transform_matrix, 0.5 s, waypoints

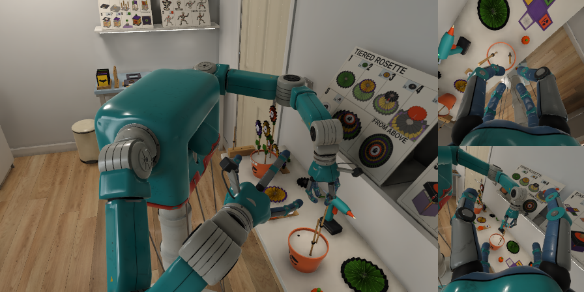R 351 -295 577, 25 96 -7, 89 -26 -37, 126, tips 0 -73 123, 72 0 123, 0 72 123, -72 0 123. L 499 -25 345, 13 -5 -99, 52 -85 11, 31, tips 0 23 124, 22 0 123, 0 -22 124, -22 0 123. Base. Camera 386 -785 953, -23 82 -52, 96 27 1
right matrix: 0.373 0.892 0.254 0.351 -0.031 -0.262 0.965 -0.295 0.927 -0.367 -0.070 0.577; gripper: 0.126; thumb: 0.000 -0.073 0.123; index: 0.072 0.000 0.123; middle: 0.000 0.072 0.123; ring: -0.072 0.000 0.123
left matrix: 0.845 0.519 0.132 0.499 0.528 -0.848 -0.049 -0.025 0.086 0.111 -0.990 0.345; gripper: 0.031; thumb: 0.000 0.023 0.124; index: 0.022 0.000 0.123; middle: 0.000 -0.022 0.124; ring: -0.022 0.000 0.123
base: 0.000 0.000 0.000

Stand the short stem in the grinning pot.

left matrix: 0.709 0.684 0.169 0.464 0.694 -0.720 -0.002 0.005 0.121 0.119 -0.986 0.505; gripper: 0.032; ring: -0.023 0.000 0.123
